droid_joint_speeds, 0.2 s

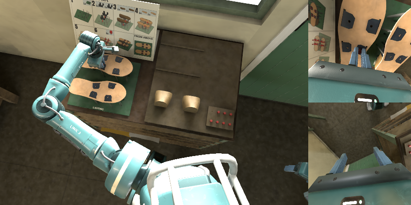R joints 63 86 -55 127 -87 97 -140, 327 -362 1038, 0 -1 -100, 0 100 -1, 80. L joints 94 88 -101 84 -89 83 -76, 374 580 970, 0 0 -100, -95 -31 0, 10. Torso joints 441. Base. Camera 97 150 1951, 23 12 -97, 48 -88 0

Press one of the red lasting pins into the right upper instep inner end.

[0.00, -0.01, 0.00, 0.00, 0.00, 0.01, 0.01, 0.27, -0.07, -0.02, -0.04, -0.03, 0.02, -0.10, -0.01, 1.00, -0.001, 0.000, 0.000, 0.00]
